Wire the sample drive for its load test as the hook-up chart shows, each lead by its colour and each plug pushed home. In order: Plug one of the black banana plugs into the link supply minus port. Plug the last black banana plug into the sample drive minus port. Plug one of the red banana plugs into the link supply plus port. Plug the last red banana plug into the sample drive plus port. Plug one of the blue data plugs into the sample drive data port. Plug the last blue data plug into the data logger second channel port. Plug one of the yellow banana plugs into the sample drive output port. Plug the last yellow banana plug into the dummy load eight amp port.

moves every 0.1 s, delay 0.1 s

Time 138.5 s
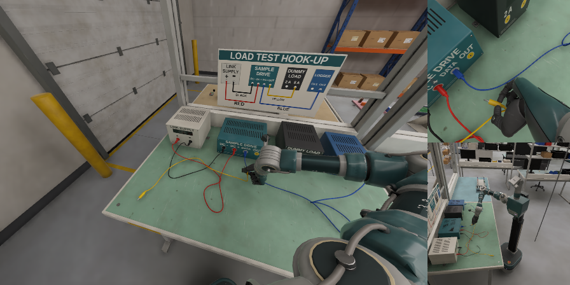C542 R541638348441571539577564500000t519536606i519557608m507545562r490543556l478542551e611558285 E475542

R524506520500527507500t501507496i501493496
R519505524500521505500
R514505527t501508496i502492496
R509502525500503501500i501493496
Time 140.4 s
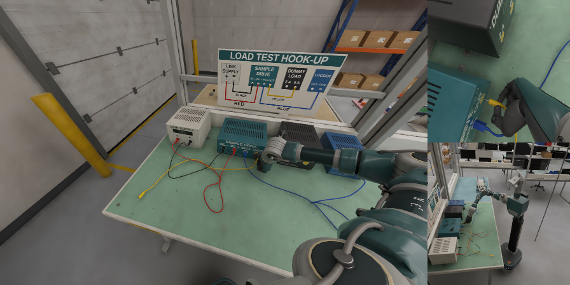C542 R555640370452562561568571482000t519536606i519557608m507545562r490543556l478542551e609561288 E475542

R501499503
R500499503
R500499503
R500499503
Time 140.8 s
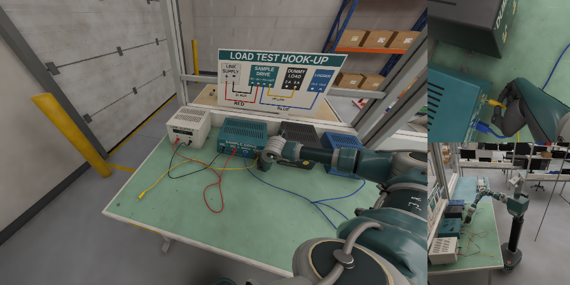C542 R555640371452562561568571482000t519536606i519557608m507545562r490543556l478542551e609561289 E475542

Rt501509496i502491495
Rt501510495i502490494
Rt502512494i503488493
Rt502514493i503487492
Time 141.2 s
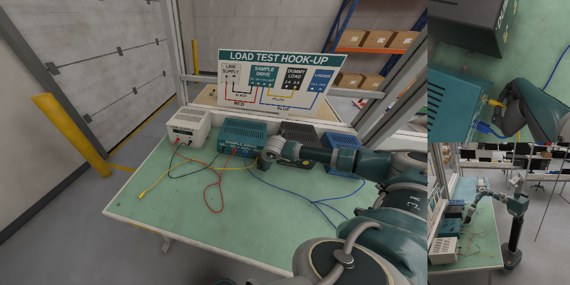C542 R555640372452562562568571482000t518536606i518557608m507545562r490543556l478542551e608561290 E475542

Rt502515492i503486491
Rt502516491i503485490
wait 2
R501497503t503519489i504482488
R501496505t503519488i504481487
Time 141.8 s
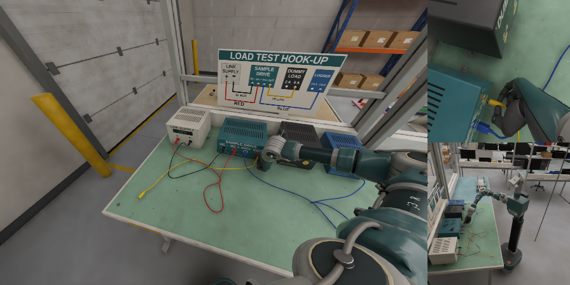C542 R555640372452562561568571482000t518536606i519557608m507545562r490543556l478542551e608561290 E475542

R502496507i504481487
R502497507t503519488
R502497509
R503497511
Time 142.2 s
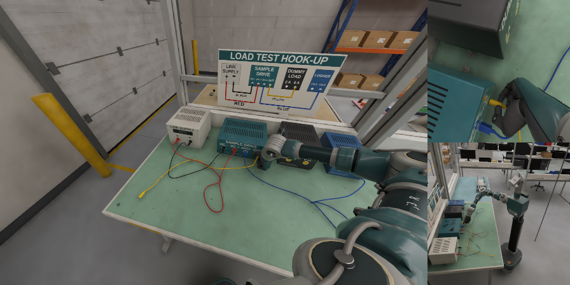C542 R556640374451563561568571482000t517537606i518557608m507545562r490543556l478542551e608562291 E475542

R503497512
R503497512
hold
hold
